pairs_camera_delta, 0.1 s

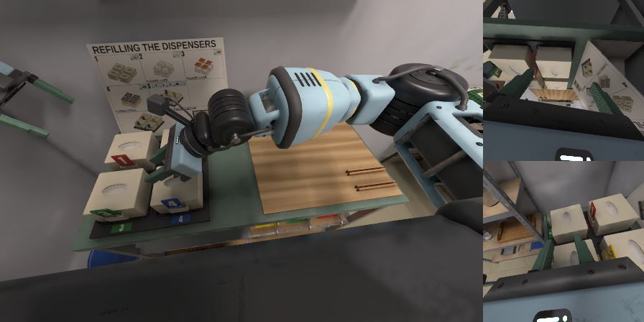R -189 16 349, -82 41 39, -14 -81 56, 40. L -490 -122 424, 57 41 72, 1 -87 49, 110. Base. Head -8 55. Camera 1304, 0 -57 -82

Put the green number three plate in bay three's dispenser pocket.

R: position x=+58 y=-33 z=+5 grip=+40 | L: position x=+0 y=+0 z=+1 | base forward=+0 left=+0 turn_left=+0.0
